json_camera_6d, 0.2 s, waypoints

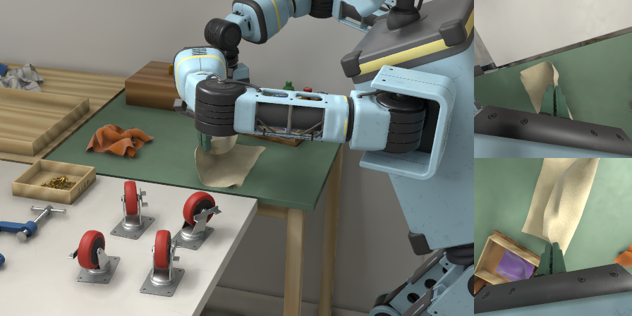R -23 -114 2015, 5 91 42, -94 19 -28, 2. L -76 -30 1877, 5 90 42, -70 -27 66, 2. Base. Camera 1748, 1 -90 -44
{"right": {"position": [-0.023, -0.114, 2.015], "rotation": [0.333, 0.382, -0.862, -0.942, 0.186, -0.281], "gripper": 0.002}, "left": {"position": [-0.076, -0.030, 1.877], "rotation": [-0.712, 0.328, -0.621, -0.701, -0.274, 0.659], "gripper": 0.002}, "base": [0.000, 0.000, 0.000]}

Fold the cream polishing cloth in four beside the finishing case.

{"right": {"position": [-0.010, -0.106, 2.014], "rotation": [0.327, 0.337, -0.883, -0.935, 0.251, -0.251], "gripper": 0.000}, "left": {"position": [-0.067, -0.028, 1.875], "rotation": [-0.709, 0.364, -0.604, -0.695, -0.213, 0.687], "gripper": 0.000}, "base": [0.000, 0.000, 0.000]}
